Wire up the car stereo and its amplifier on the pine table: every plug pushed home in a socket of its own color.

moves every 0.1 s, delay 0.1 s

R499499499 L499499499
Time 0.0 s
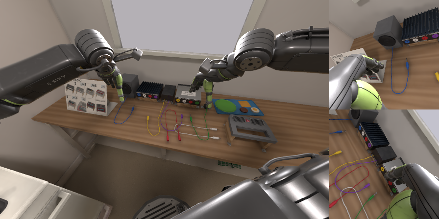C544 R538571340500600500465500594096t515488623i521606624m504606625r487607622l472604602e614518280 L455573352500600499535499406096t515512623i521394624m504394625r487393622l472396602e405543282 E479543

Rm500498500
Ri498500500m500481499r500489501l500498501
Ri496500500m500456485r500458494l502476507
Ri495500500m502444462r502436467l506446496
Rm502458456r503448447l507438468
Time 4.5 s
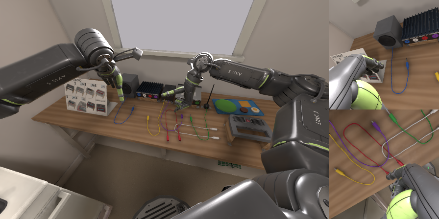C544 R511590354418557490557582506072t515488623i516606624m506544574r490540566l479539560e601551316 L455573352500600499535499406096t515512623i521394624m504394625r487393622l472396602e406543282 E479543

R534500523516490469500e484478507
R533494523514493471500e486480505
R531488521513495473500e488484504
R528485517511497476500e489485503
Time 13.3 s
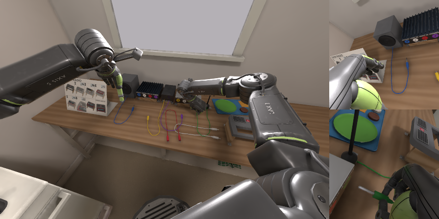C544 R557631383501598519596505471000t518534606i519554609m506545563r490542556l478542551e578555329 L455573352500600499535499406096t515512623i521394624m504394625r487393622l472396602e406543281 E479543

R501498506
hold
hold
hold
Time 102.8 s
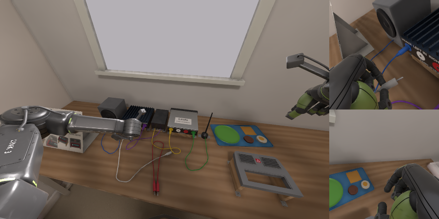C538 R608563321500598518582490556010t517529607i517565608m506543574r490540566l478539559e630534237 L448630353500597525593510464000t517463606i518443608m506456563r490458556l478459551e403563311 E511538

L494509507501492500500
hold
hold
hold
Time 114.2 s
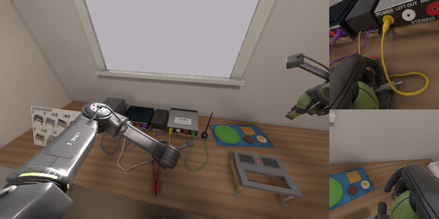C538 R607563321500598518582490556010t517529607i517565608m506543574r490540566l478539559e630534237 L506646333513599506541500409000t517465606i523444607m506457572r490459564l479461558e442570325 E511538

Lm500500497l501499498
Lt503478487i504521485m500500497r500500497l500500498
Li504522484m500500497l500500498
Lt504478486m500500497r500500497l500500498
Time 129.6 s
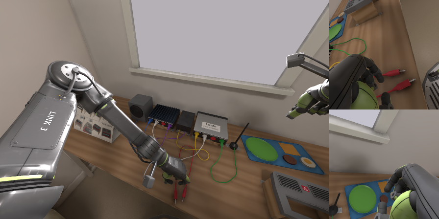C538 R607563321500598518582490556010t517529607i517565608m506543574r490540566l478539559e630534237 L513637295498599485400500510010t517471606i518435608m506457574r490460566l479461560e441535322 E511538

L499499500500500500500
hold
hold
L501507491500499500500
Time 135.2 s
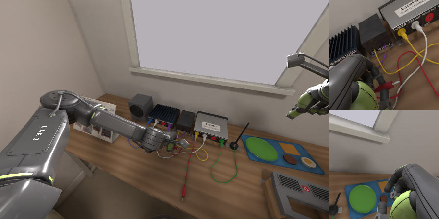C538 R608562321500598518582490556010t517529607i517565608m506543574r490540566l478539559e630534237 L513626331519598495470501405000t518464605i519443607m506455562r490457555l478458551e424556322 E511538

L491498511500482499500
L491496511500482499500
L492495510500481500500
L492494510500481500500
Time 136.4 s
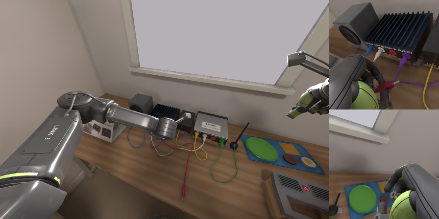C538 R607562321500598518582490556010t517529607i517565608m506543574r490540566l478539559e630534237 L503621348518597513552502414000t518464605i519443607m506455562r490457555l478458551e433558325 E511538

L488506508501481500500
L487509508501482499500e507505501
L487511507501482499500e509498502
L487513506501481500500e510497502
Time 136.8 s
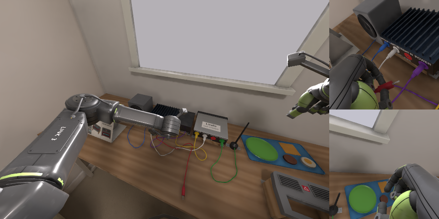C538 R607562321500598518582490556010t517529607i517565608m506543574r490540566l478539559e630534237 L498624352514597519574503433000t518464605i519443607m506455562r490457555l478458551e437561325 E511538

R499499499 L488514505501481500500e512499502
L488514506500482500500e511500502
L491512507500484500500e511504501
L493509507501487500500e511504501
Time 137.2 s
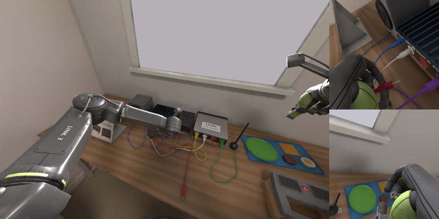C538 R607563321500598518582490556010t517529607i517565608m506543574r490540566l478539559e630534237 L493631355508597523590503456000t518464605i519443607m506455562r490457555l478458551e441560326 E511538

L496504504501492500500e508499501
Le503499500
hold
hold
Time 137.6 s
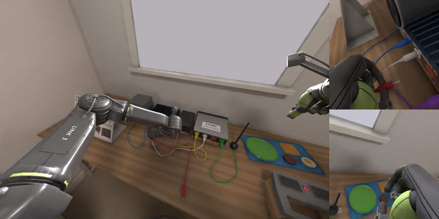C538 R607562321500598518582490556010t517529607i517565608m506543574r490540566l478539559e630534236 L491633357505597525595504468000t518464605i519443607m506455562r490457555l478458551e444561326 E511538

hold
L504499509497499500500
L509498518494498501500
L511498521493497502500
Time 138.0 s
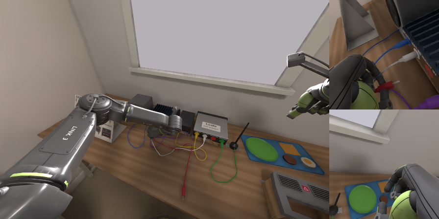C538 R607562321500598518582490556010t517529607i517565608m506543574r490540566l478539559e630534237 L492633359504597523595503469000t518464605i519443607m506455562r490457555l478458551e445561326 E511538

L510498520494497502500
L507498516
L504498511499500500500
hold
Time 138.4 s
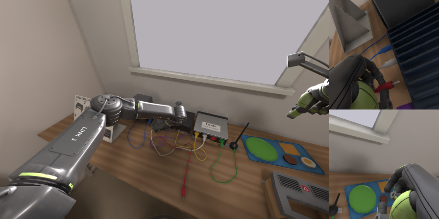C539 R607562321500598518582490556010t517529607i517565608m506543574r490540566l478539559e629534236 L496633367501599514596503472000t518464605i519443607m506455562r490457555l478458551e454562326 E511538

L500499501
hold
hold
L499499501
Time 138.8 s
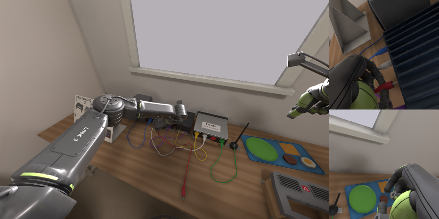C538 R607562321500598518582490556010t517529607i517565608m506543574r490540566l478539559e630534236 L497633368501599514596503472000t518464605i519443607m506455562r490457555l478458551e455562326 E511538

L499498502
L499498502
L500499503
L501499503
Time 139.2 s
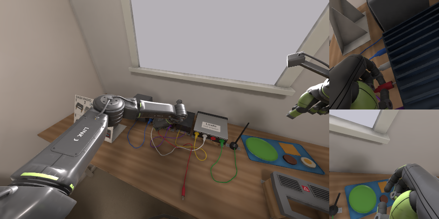C538 R607562321500598518582490556010t517529607i517565608m506543574r490540566l478539559e630534236 L497633369501599514596503472000t518464605i519443607m506455562r490457555l478458551e455562326 E511538

L501499504
L501499506
L502499508
L503499508
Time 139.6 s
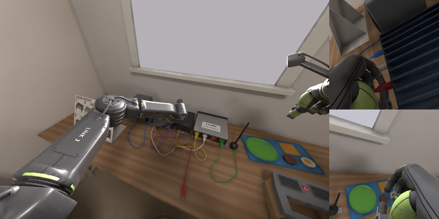C538 R607562321500598518582490556010t517529607i517565608m506543574r490540566l478539559e630534237 L498633371501599514596503472000t517464605i519443607m506455562r490457555l478458551e457562326 E511538

L505499509
L506499511
L506499511
hold
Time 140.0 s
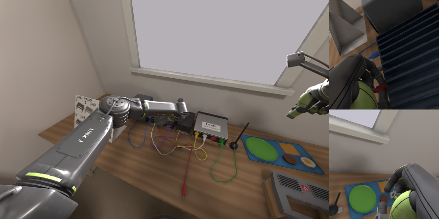C538 R607562321500598518582490556010t517529607i517565608m506543574r490540566l478539559e630534237 L499633374501599514596503472000t514463605i518443608m506455562r490457555l478458551e460563326 E511538

L505499508
hold
hold
L501499504
L499499500
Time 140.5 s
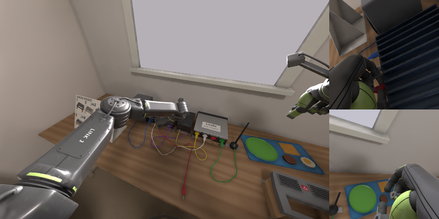C538 R608562321500598518582490556010t517529607i517565608m506543574r490540566l478539559e630534238 L500633375501599514596503472000t513463605i518443608m506455562r490457555l478458551e460563326 E511538

L498499499500500500500
L497499498
L498499499
L499499501
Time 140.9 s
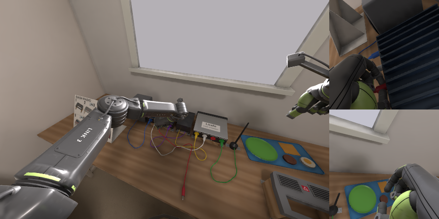C538 R607562321500598518582490556010t517529607i517565608m506543574r490540566l478539559e630534237 L498633373502599515596503472000t515463605i519443608m506455562r490457555l478458551e458563326 E511538

hold
L499499501
hold
hold
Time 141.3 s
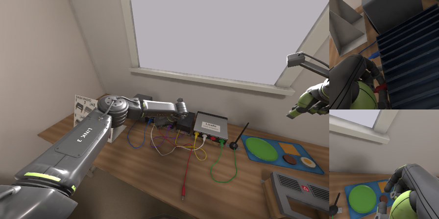C538 R607562321500598518582490556010t517529607i517565608m506543574r490540566l478539559e630534237 L498633373501599514596503472000t515463605i519443608m506455562r490457555l478458551e458563326 E511538

L499499500
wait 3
L499499499
hold
hold
Lt504480487i504520485
R497500499500499500500 Lt503486492i503515491
R490505498500494500500 Lt501496498i501505498
R482510496500488500500 Lt500501500i499499500
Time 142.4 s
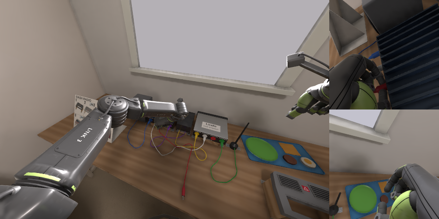C538 R607563321499598518581490557010t517529607i517565608m506543574r490540566l478539559e630534236 L498633373501599515596503472000t515464605i519443608m506455562r490457555l478458551e458563325 E511538

R478514495500485501500 Lt500503500i499497500
R476516495499484501500 L499498499t500505500i499494499m500500501
R475516496499483501500 L498492498t502508502i499493500m500501505r500501502l500501501
R475515496500483501500 L496484495500501500500t503509503i500495500m500501506r500502506l501502505
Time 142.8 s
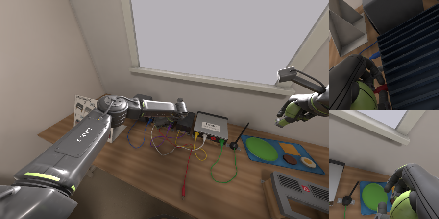C538 R597570319495599516567491574010t517529607i517565608m506543574r490540566l478539559e631537235 L498632373501599514596503472005t515466605i518439607m506455563r490457555l478458551e458563325 E511538

R475516495500483501500 L493474491500503500500t504507501i500498500m500500506r500502505l500502504
R475515495499483501500 L487468489500506500500t502500500m500500506r500502507l501502504
R475515495499483500500 L479463489501509501500t500497499m500501505l501501505
R475516496499483500500 L472461489501511501500m500501504r500501504l501500504e465464495
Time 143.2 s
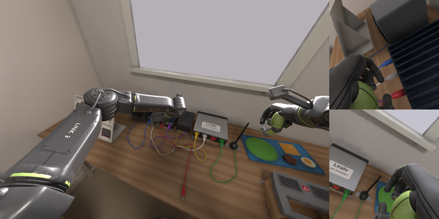C538 R586577318490599513545493589010t517529607i517565608m506543574r490540566l478539559e632541233 L494621369502599515594503466013t518473607i518435608m506456571r490460563l478461556e451556326 E511538

R475516496499483501500 L467462490500511501500r500500502e460461490
R476515496500484501500 L466463491500512501500e458469487
R478514496500485501500 L465463491500512502500r500500501l500500501e456476484
R481512496499488500500 L465463491500512502500e455481481
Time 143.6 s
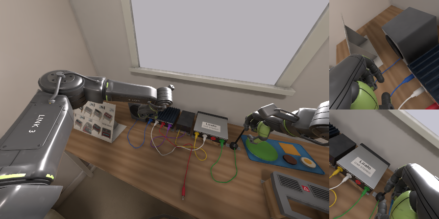C538 R576584316487599510522493597010t517529607i517565608m506543574r490540566l478539559e633543234 L481604366503599515586505449010t517471606i518435608m506457574r490460565l479461559e434541322 E511538

R489506497500493500500 L465463491501512501500
L465463491501512501500
L465462491501512501500
L465463491501512501500
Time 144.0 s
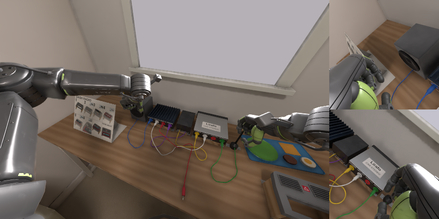C538 R572587316486599508513494599010t517529607i517565608m506543574r490540566l478539559e633544235 L464586362505599516574507433010t517471606i518435608m506457574r490460566l479461560e409533310 E511538

L465463491501512501500
L466463491500512501500
L467465491500511501500
L470468492501510501500
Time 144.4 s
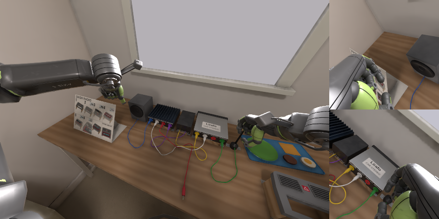C538 R573587316486599508513494599010t517529607i517565608m506543574r490540566l478539559e633544235 L449571358507598516560509421010t517471606i518435608m506457574r490460566l479461560e393533296 E511538

L476475494501508501500
L482481495501506501500
L491489497
L498496499500501500500
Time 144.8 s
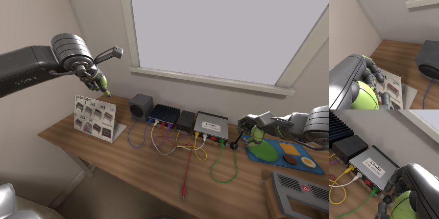C538 R573587316486599508513494599010t517529607i517565608m506543574r490540566l478539559e633544235 L441563356508598517553510416010t517471606i518435608m506457574r490460566l479461560e387536290 E511538

hold
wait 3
R500500500
R501500500
hold
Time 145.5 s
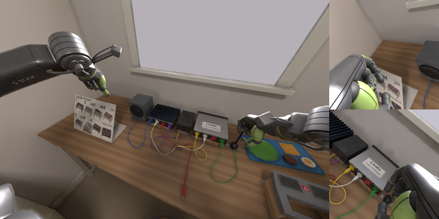C538 R573587316486599508513494599010t517529607i517565608m506543574r490540566l478539559e633544235 L441562356508598516553510416010t517471606i518435608m506457574r490460566l479461560e387536289 E511538

hold
hold
B499495505
B495483518
B491468535
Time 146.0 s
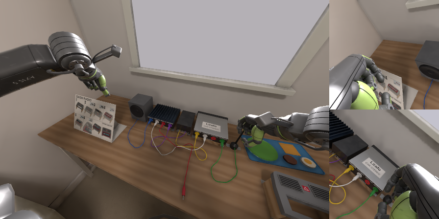C538 R573587316486599508513494599010t517529607i517565608m506543574r490540566l478539559e634544235 L442563356508598516553510416010t517471606i518435608m506457574r490460566l479461560e387536289 E511538

B489455547
B488450552
B488452550
B490462541
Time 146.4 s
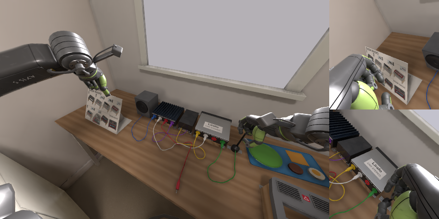C538 R573587316486599509513493599010t517529607i517565608m506543574r490540566l478539559e635544237 L442562356507598517552510416010t517471606i518435608m506457574r490460566l479461560e387536287 E511538

B494476526
hold
hold
hold
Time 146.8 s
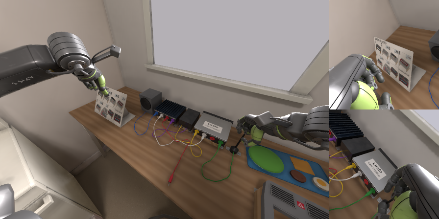C538 R572587316486599509513493599010t517529607i517565608m506543574r490540566l478539559e631544237 L440562357507598517553510416010t517471606i518435608m506457574r490460566l479461560e384536290 E511538

hold
hold
hold
hold
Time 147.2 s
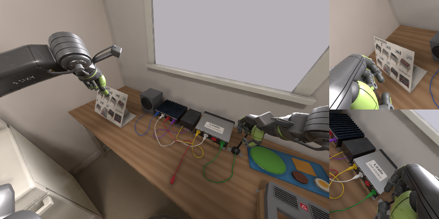C538 R573587316486599508513494599010t517529607i517565608m506543574r490540566l478539559e633544235 L441562356508598516553510416010t517471606i518435608m506457574r490460566l479461560e387536289 E511538

hold
hold
hold
R490496508500498500500
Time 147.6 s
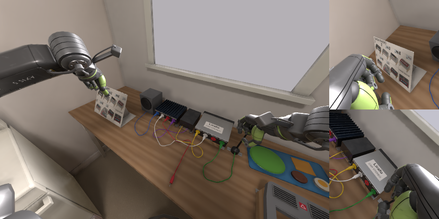C538 R573587316486599508513494599010t517529607i517565608m506543574r490540566l478539559e633544235 L441562356508598516553510416010t517471606i518435608m506457574r490460566l479461560e387536289 E511538

R479493517500495500500
R470491524500493500500
R464489528500491500500
R459491529499490500500e477480543
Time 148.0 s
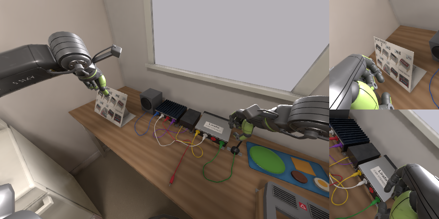C538 R565584322485599507507494600010t517529607i517565608m506543574r490540566l478539559e630539245 L441562356508598516553510416010t517471606i518435608m506457574r490460566l479461560e386536289 E511538

R457493527500489500500e474482541
R455498522500488500500
R454504517500487501500
R456513511500485500500
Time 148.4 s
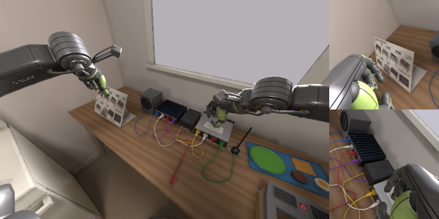C538 R544582335485599502488496599010t517529607i517565608m506543574r490540566l478539559e617532268 L441562356508598516553510416010t517471606i518435608m506457574r490460566l479461560e387536289 E511538

R460519507500483500500
R469522508500482501500
R479523511500482501500
R487521513499482500500e489514516
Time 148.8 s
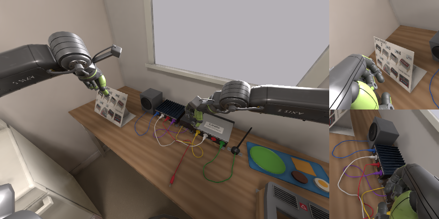C538 R529590339485599498466496594010t517529607i517565608m506543574r490540566l478539559e611536277 L441563356508598516553510416010t517471606i518435608m506457574r490460566l479461560e387536289 E511538

R491520511499482500500
R492522502500483500500
R492527491500483500500
R492530478500483500500
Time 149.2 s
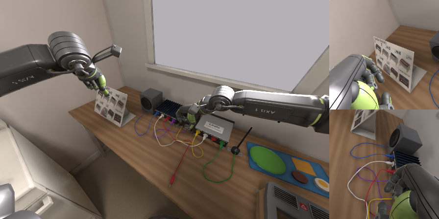C539 R524600343487599493442498582010t517529607i517565608m506543574r490540566l478539559e607543283 L441562356508598516553510416010t517471606i518435608m506457574r490460566l479461560e387536289 E511538

R491532467500485500500
R491533461500487500500
R492532460500488500500
R493531460499489499500e503512499
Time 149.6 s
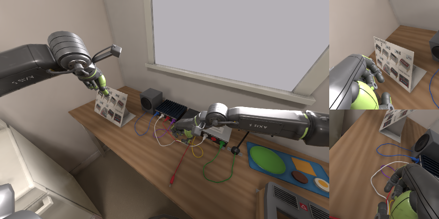C539 R520614331489599490425498566010t517529607i517565608m506543574r490540566l478539559e608552283 L441562356508598516553510416010t517471606i518435608m506457574r490460566l479461560e387536289 E511538

R494530460499490499500e501511500
R494529462500491500500e501513500
R494528465500491500500
R493525474499491500500
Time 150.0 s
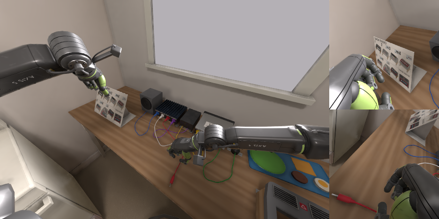C538 R516628314492599488416499554010t517529607i517565608m506543574r490540566l478539559e610557283 L441562356508598516553510416010t517471606i518435608m506457574r490460566l479461560e387536289 E511538

R492520485499492500500
R495511493500495500500
hold
hold
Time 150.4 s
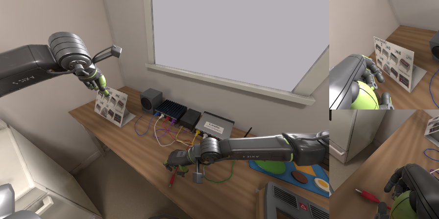C538 R513637307493599486410500544010t517529607i517565608m506543574r490540566l478539559e607563285 L441563356508598516553510416010t517471606i518435608m506457574r490460566l479461560e387536289 E511538

hold
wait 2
R501499500
hold
hold
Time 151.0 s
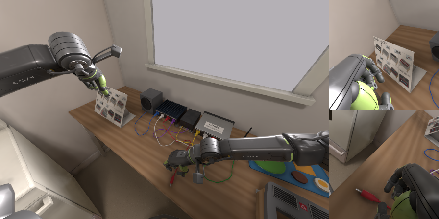C538 R514637307493599487410500544010t517529607i517565608m506543574r490540566l478539559e607563285 L441563356508598516553510416010t517471606i518435608m506457574r490460566l479461560e387536289 E511538

hold
R497506493
R494512488
R495514488
R497512491
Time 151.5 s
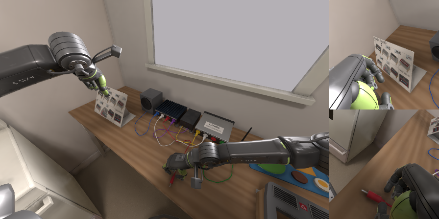C538 R512640304493599486410500544010t517529607i517565608m506543574r490540566l478539559e607565285 L441563356508598516553510416010t517471606i518435608m506457574r490460566l479461560e387536289 E511538

R498508495
R500504498
hold
R501500499
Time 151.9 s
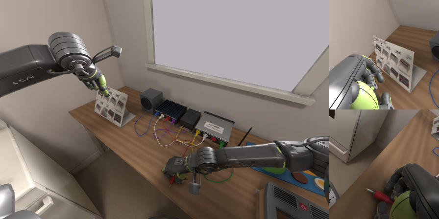C538 R511644302493599486410500544010t517529607i517565608m506543574r490540566l478539559e606569285 L441563356508598516553510416010t517471606i518435608m506457574r490460566l479461560e387536289 E511538

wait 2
Rt500505500i500495500
hold
Ri500495500
Ri500495500
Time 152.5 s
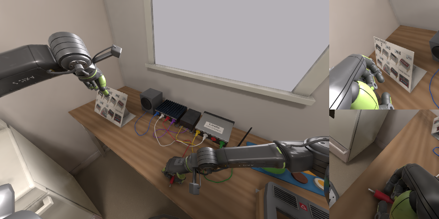C538 R511644302493599486410500544005t517533607i518562608m506543574r490540566l478539559e606569285 L441563356508598516553510416010t517471606i518435608m506457574r490460566l479461560e387536289 E511538

Rt500501500i501495500
Rt501500498i501496498
Rt502510493i503489492m500500498r500500498l501501498
Rt503519488i504483487m500500497r500500497
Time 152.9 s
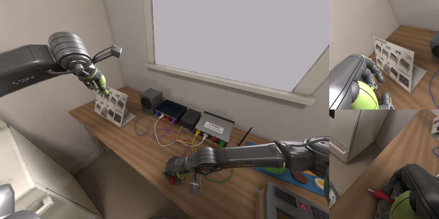C538 R511644303493599487410500544003t518533606i519558608m506543574r490540566l478539559e606569285 L441563356508598516553510416010t517471606i518435608m506457574r490460566l479461560e387536289 E511538

Rt502521487i503482487m500500497l501501497
Rt503521488i503481488m500500497r500500497
Rm500500497r500500497l500500498
Rm500500497l500500498
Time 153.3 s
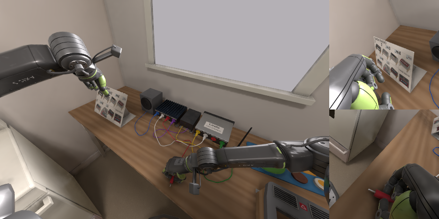C538 R511644302493599486410500544000t518536605i519557607m506543570r490540562l479540556e606569285 L441563356508598516553510416010t517471606i518435608m506457574r490460566l479461560e387536289 E511538

Rm500500497r500500497l500500498
R501498499
R500491499m500500497r500501497l500501498
R499483501
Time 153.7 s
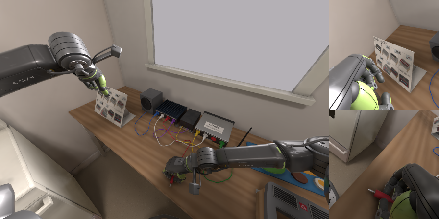C538 R511644302493599486410500544000t518536605i519557607m507544567r490540560l479540554e606569285 L441563356508598516553510416010t517471606i518435608m506457574r490460566l479461560e387536289 E511538

R492479509
R484478520500502500500m500501498r500501498l500501498
R477479530500503500500
R473479537500505500500
